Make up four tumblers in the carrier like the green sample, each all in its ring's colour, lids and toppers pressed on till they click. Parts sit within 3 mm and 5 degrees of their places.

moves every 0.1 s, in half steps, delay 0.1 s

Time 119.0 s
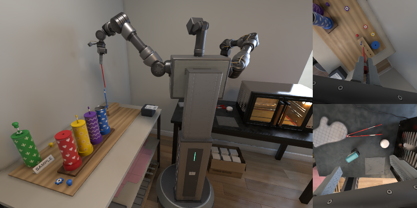C525 R670589624500600500600500497110e690508566 L385549557486599493454500589007e443479519

L471478392500484500500
L473494387500482500500
L477500386498482501500e502496440
L483500385497480499500e507494441
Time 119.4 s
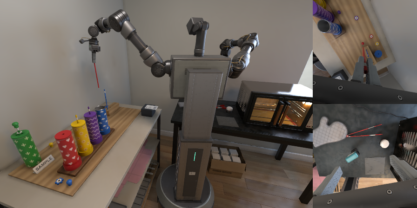C525 R670589624500600500600500497110e690508566 L379545535487599492444499583007e444477508

L491498387498480501500e508496438
L496500386500480500500
L495500385500482500500
L492498384498482501500
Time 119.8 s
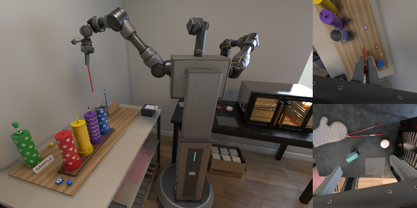C525 R670589624500600500600500497110e690508566 L377545512488599490433499574007e445477495

L491500382498480501500
L493500386499480498500
L494500387499482498500
L494498387498482501500
